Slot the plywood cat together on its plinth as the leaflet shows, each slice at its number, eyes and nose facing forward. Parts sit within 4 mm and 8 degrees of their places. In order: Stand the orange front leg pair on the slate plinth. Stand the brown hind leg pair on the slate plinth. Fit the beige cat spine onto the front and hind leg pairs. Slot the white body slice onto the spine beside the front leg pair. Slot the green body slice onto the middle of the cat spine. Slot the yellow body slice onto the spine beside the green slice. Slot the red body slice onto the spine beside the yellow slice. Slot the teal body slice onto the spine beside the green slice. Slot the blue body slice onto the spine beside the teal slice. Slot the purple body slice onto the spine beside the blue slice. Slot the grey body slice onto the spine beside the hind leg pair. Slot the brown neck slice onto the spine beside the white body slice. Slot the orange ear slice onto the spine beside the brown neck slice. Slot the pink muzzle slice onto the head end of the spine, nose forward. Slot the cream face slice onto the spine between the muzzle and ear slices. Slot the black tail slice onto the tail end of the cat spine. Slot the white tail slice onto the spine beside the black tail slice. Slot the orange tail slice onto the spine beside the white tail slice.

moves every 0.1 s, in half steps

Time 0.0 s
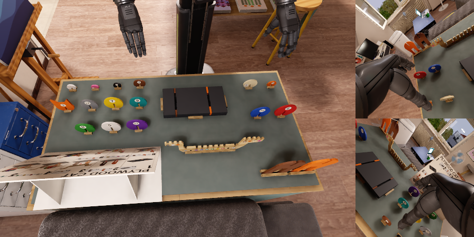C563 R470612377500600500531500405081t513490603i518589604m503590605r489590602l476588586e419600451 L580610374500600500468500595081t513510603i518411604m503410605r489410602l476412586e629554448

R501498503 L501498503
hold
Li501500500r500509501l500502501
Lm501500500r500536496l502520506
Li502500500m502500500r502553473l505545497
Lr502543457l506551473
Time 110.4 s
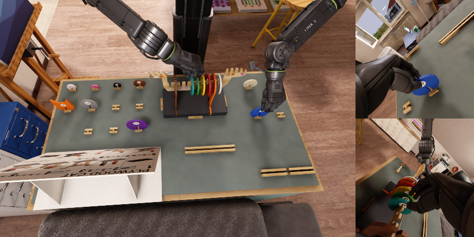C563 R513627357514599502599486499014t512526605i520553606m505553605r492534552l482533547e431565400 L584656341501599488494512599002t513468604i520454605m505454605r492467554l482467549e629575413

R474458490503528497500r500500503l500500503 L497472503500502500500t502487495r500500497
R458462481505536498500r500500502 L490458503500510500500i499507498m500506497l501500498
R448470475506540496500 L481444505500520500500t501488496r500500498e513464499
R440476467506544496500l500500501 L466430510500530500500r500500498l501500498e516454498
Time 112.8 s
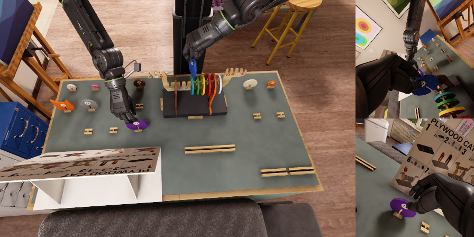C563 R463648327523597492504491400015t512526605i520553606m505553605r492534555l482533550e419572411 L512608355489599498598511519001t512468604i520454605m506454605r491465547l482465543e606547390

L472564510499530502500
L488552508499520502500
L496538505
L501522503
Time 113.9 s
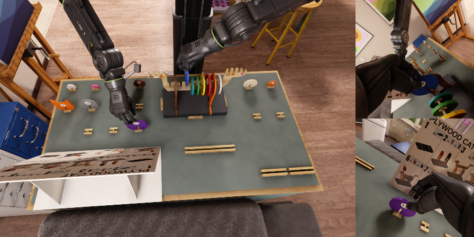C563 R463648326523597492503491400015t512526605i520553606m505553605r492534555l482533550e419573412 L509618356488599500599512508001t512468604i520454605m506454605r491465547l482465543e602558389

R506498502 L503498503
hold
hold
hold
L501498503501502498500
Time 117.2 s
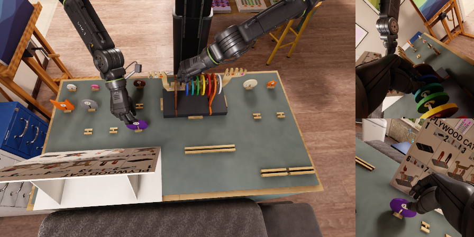C563 R463648326523597492503491400015t512526605i520553606m505553605r492534555l482533550e420573411 L509634356490599501599510507001t512469604i519455605m505455605r491464547l482465543e598566389

L503504503
hold
hold
hold
R501508503 L499498502t501493498i500503499m500502499
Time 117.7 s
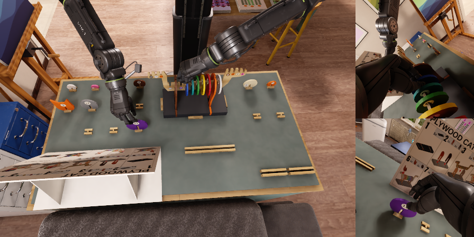C563 R463648326523597492503491400015t512526605i520553606m505553605r492534555l482533550e420573411 L510634356490599500599510507001t512469604i519455605m505455605r491464547l482465543e598567390

R500520500t500504500i500496500m500497500 Lt501500500i500501500m500501500
R500526500t500507500i500494500m500495500 Lt500501500i500499500m500499500
R499528502i500494500m500495500 L499496502t500501500i499498500m500498500
R501520503t500507500i499493500m500495500 Lt500502500i500497500m500497500
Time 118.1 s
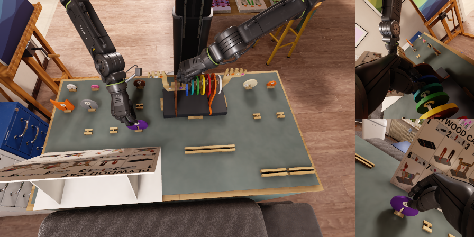C563 R463653326523597492503491400005t512531605i520548606m505549606r492534555l482533550e422575411 L509634356490599501599510507005t513471605i519453606m505453606r491464547l482465543e598567389

R503510503497498501500i499493500m500495500 L500494504t500503500i500497500m500497500
Rt501505498i499497498m500498499 L500484504t500504500i500497500m500497500
R501502503t501510496i499495497m500497498r500500499l501500499 L501472503i500499500m500499500e503480497
Rt502516494i498494497m500495497r500500497l501500498 L506464502500494500500i500497500m500497500r500502502l500501503
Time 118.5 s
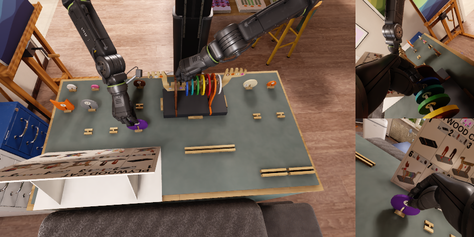C563 R463654326523597491504490401002t512532605i520546606m505547606r492534555l482533550e422576411 L509632356490599500599510507012t512474605i519450606m505450606r491464547l482465543e598565389

R501498503t502516494i498492497m500494497 L511458504500488500500m500497500r500501503
R502486505l501500498 L530458512500480500500i501497500r500502506l501502505
R502474505500498500500r500500498l501500498 L551458518498472499500l500500503
R507456505500490500500r500500498 L572462524497464501500r500500503l500500502
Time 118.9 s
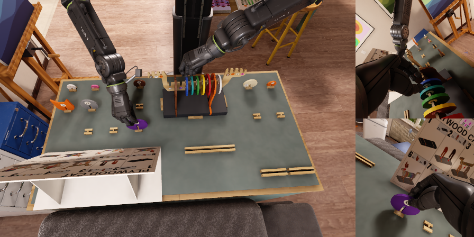C563 R463653326523597491504490401001t512533605i520547606m506547605r492534552l483533547e421575411 L513625357490599499598510518015t513475605i520447606m505447606r492466553l482467547e604556390

R514444508500480500500r500500498l500500498 L585468530499460502500r500500502l500500501
R521428513500470500500e489420478 L592474534499456502500r500500502l500500501
R527418519500462500500r500500498l500500498e489408478 L594480535499456502500
R532412523500458500500e491410484 L594482533499454502500l500500501
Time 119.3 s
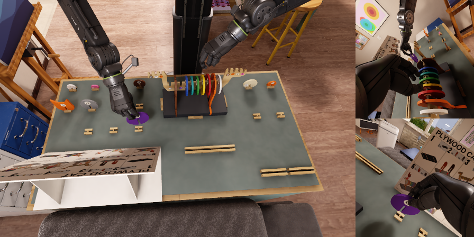C563 R466641328524597495520490403001t512533605i520547606m506547605r492534550l482533545e419563409 L529619362490599495590512543015t513475605i520447606m505447606r492466555l482466549e620551398

R536410527502458501500e487434499 L593482531497456501500
R540408529500456500500r500501498l500501499e486464507 L594482529497456501500
R543406532501454498500 L593486531497456501500
R545406533501452498500 L589498531497454501500
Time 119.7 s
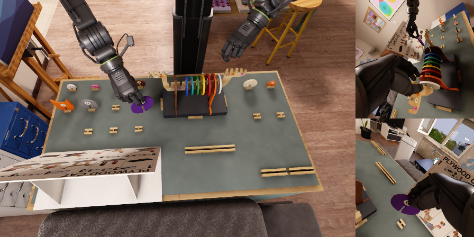C563 R472625332524597502545490411001t512533605i520547606m506547605r492534548l482534544e416554410 L547616367491599490574514566015t513475605i520447606m505447606r492466555l481466549e635554413

R544408530501454498500 L583516529497456501500
R545408529501454498500 L574540525497456501500
R545410529501454498500 L565562520497456501500
R544410530500454500500 L559576519498456499500
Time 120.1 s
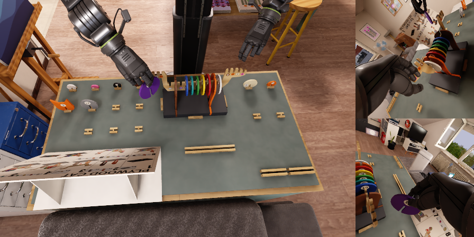C563 R480609338523597509568490428001t512533605i520547606m506547605r492535548l482534544e415552411 L561622372493599486553515584015t513475605i520447606m505447606r492466555l481466549e643559425

R546414531500454500500e516476483 L555580520498456499500
R551418535500454500500e520474478 L552580521497456501500e500538517
R559426541503454499500e526478474 L550580520497454501500
R567452548503456499500e528488472 L551580518497456501500
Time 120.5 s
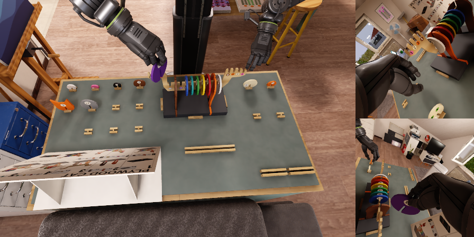C563 R487596342520597513584490447001t512533605i520547606m506547605r492535548l482534544e417547408 L569635374496599484531516594015t513475605i520447606m505447606r492466555l481466549e643566430

R573486550500456500500 L551580518497456501500
R566526546500456500500 L547574517497460501500
R555558539500454500500 L539564516497466501500
R542578530501456498500 L530548512498474499500
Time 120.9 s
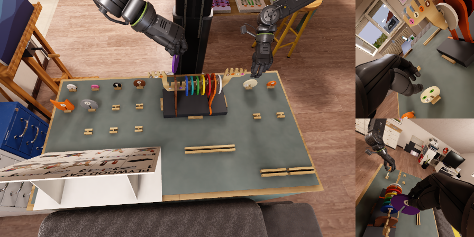C563 R501597352514597519596491475001t512533605i520547606m506547605r492535548l482534544e423550403 L580651377500598482502518598015t513475605i520447606m505447606r492466555l481466549e642573431

R532586523501458498500 L520532508498482499500
R521578517501464498500e547546474 L510516506
R515566512500470500500e540534481 L503506503500496500500
R508550507500480500500
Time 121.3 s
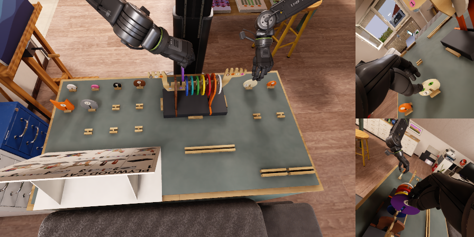C563 R505611355510597523599490499001t512533605i520547606m506547605r492535548l482534544e431558398 L582655378501598481494519598015t513475605i520447606m505447606r492466555l481466549e641576432

R502536505
R499520504499496502500
L499498504
hold
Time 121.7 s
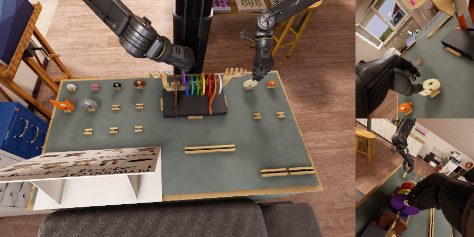C563 R506616355508597524599491504001t512533605i520547606m506547605r492535548l482534544e433561398 L582655378501598481494519598015t513475605i520447606m505447606r492466555l481466549e641576432

hold
hold
Rt502514495i499493497m499493496r499501499l500501499
hold
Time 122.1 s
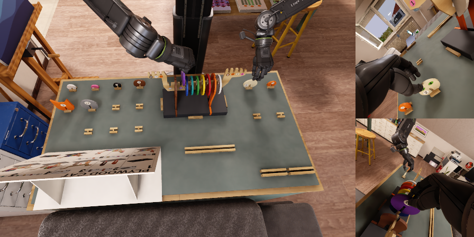C563 R506616355508597523600491504001t512533605i521547606m505547605r492535547l482535543e433561398 L582655378501598481494519598015t513475605i520447606m505447606r492466555l481466549e641576432

R497500501 L497500501
R495500502 L496500500
hold
hold
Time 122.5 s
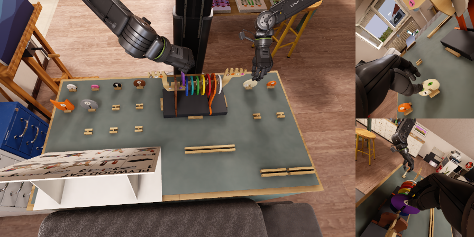C563 R505616355508597523600491504001t512533605i521546606m505547605r491535547l482535543e433561398 L582656378501598481494519598015t513475605i520447606m505447606r492466555l481466549e640576431

hold
R499498502
hold
R497498501499500502500
R497500503498502506500
R496504505499504508500
R496508505
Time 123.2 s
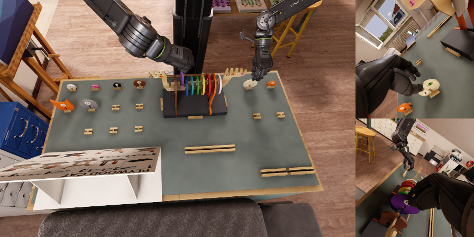C563 R505617355506597523600494503001t512533605i521546606m505547605r491535547l482535543e433560398 L582656378501598481494519598015t513475605i520447606m505447606r492466555l481466549e640576431

R497510503
R499512502
R499512502
R499512504
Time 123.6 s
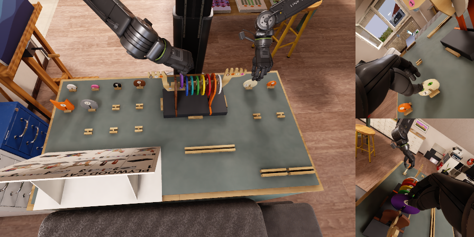C563 R505619355505597523600495502001t512533605i521546606m505547605r491535547l482535543e433561398 L582656378501598481494519598015t513475605i520447606m505447606r492466555l481466549e640576431

R499510504
R499510502
R499510502
R499512502
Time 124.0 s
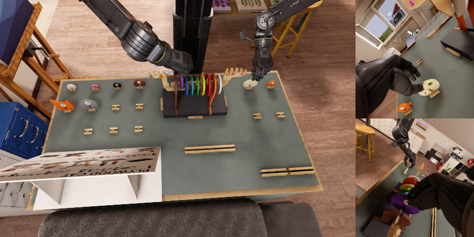C563 R505621355505597523600495502001t512533605i521546606m505547605r491535547l482535543e434563398 L582656378501598481494519598015t513475605i520447606m505447606r492466555l481466549e640576431

R499512504
R499512504
R499512502
R499512502
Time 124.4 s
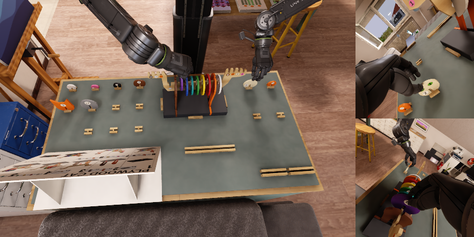C563 R505624355505597523600495502001t512533605i521546606m505547605r491535547l482535543e434564398 L582656378501598481494519598015t513475605i520447606m505447606r492466555l481466549e640576431

R499510502
R499510504
R499512504
R499512504
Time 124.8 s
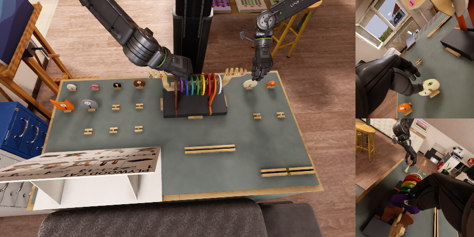C563 R505626355505597523600495502001t512533605i521546606m505547605r491535547l482535543e435565398 L582656378501598481494519598015t513475605i520447606m505447606r492466555l481466549e640576431

R499512502
R499512502
R499512502e508500497
R499512502
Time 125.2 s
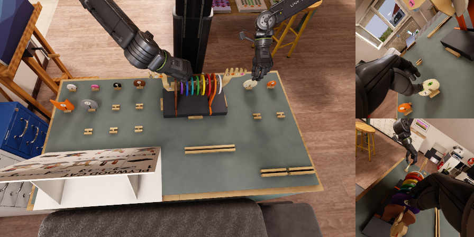C563 R505629355505597523600495502001t512533605i521546606m505547605r491535547l482535543e436566398 L582656378501598481494519598015t513475605i520447606m505447606r492466555l481466549e640576431

R499510502
R499510504
R499510504
R499512504
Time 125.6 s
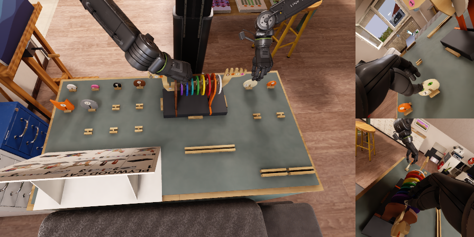C563 R505631355505597523600495502001t512533605i521546606m505547605r491535547l482535543e436567398 L582656378501598482494519598015t513475605i520447606m505447606r492466555l481466549e640576431

R499510502
hold
hold
Rt503515494m499494497r500501500
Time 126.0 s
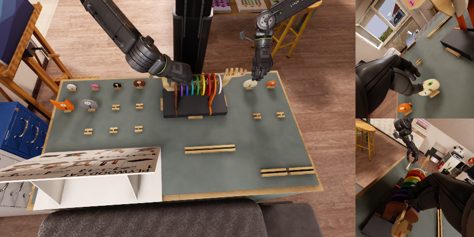C563 R505632355505597523600495502001t512533605i521546606m505547605r491535547l482535543e437568398 L582656378501598481494519598015t513475605i520447606m505447606r492466555l481466549e640576431

hold
hold
Rt501507498i499496499m500497499
Rt500499500i500499500m501500500r500499500
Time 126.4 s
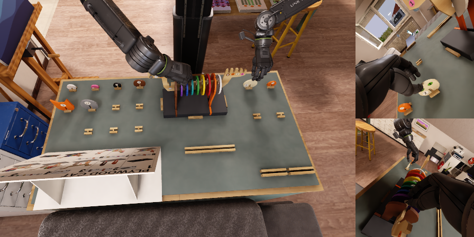C563 R505632355505597523600495502001t513533605i521547606m504547605r491536547l482535543e437568398 L582656378501598481494519598015t513475605i520447606m505447606r492466555l481466549e640576431

Rt500499500i500501500m500501500
Rt500499500i500502500m500502500
Rt500499500i500503500m500502500
R499494504t500498500i500503500m500503500
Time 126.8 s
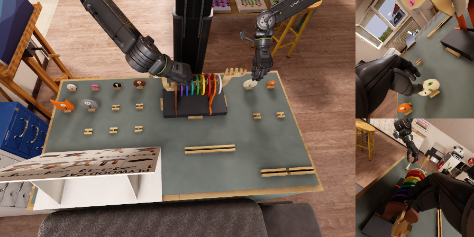C563 R505632355505597523600495502006t512531605i521549606m505550605r491535547l482535543e437568398 L582656378501598481494519598015t513475605i520447606m505447606r492466555l481466549e640576431

R499484504t500495500i499504500m500504500r500500502l500499503
R499474504t500497500i499501500m500502500r500500503
R497464503497502501500t500496500i499502500m500503500r500499503
R495458502496508500500m501500500r500499505l501499504
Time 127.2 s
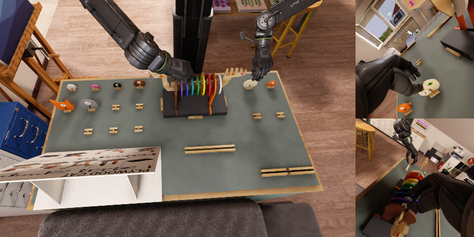C563 R504628355505597522600495502013t512527605i520552606m505553605r491535550l482534545e435566398 L582656378501598481494519598015t513475605i520447606m505447606r492466555l481466549e640576431

R484448502492516503500
R469440503488524504500r500500504l501499503
R449438503485530505500e433444534
R432442503483536506500l500500501
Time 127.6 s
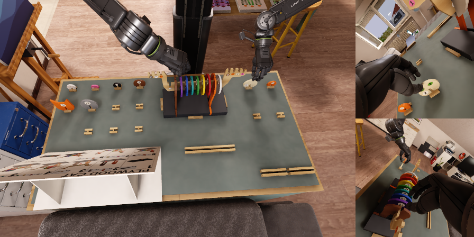C563 R500618355505599515599497489015t512525605i520553606m506553605r492534555l482533549e426558402 L582656378501598482494519598015t513475605i520447606m505447606r492466555l481466549e640576431

R417452504483538506500
R409466502483538506500
R405482501483538506500
R403496500482538508500
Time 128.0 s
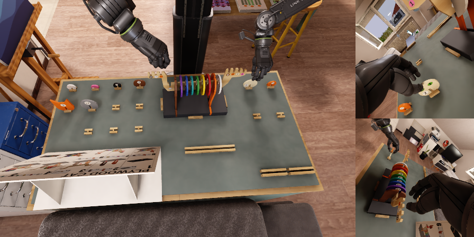C563 R484612354503600502594498465015t512525605i520553606m506553605r492534555l482533550e412551413 L582655378501598481494519598015t513475605i520447606m505447606r492466555l481466549e640576431

R404510498482538508500
R408522500482538508500e459496559
R409536501482538508500e465500555
R414544500480538507500e472504549
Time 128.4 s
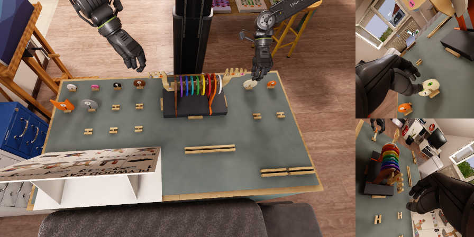C563 R467615353497600491583497444015t512525605i520553606m506553605r492534555l482533550e404550425 L582655378501598481494519598015t513475605i520447606m505447606r492466555l481466549e640576431

R418550502480538507500
R420552501480538507500
R422556501482538508500
R423558499482538508500
